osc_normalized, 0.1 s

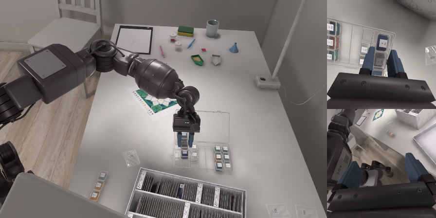R 614 -87 301, -30 90 -32, 90 17 -39, 94. L 579 691 94, 34 -33 -88, -69 -72 0, 30. Camera 979 144 929, -49 51 -70, 69 72 5

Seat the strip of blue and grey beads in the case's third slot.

[0.000, 0.000, 0.000, 0.000, 0.000, 0.000, -1.00, 0.049, 0.036, -0.002, 0.010, 0.005, -0.009, 1.00]
